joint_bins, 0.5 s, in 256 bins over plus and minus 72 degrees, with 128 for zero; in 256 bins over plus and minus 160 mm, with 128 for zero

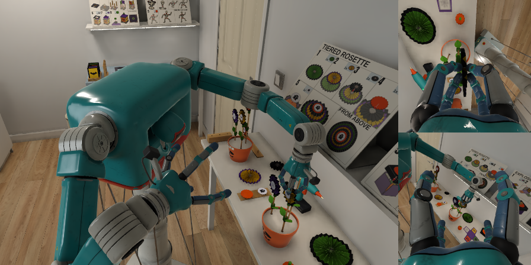R joints 18 44 32 120 -57 82 -96, 350 -295 576, 25 96 -7, 89 -26 -37, 126, tips 0 -73 123, 72 0 123, 0 72 123, -72 0 123. L joints 83 16 -68 51 -93 89 -50, 544 37 307, -7 -6 -100, -17 -98 7, 14, tips 0 13 123, 14 0 123, 0 -14 123, -14 0 123. Torso joints 608. Base. Camera 518 -724 953, -32 79 -52, 93 38 1

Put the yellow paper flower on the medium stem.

128 128 128 128 128 128 128 255 128 128 128 128 128 128 128 128 128 128 128 128 128 128 128 128 128 128 128 59 128 135 128 133 128 128 128 123 128 122 128 128 128 128 128 128
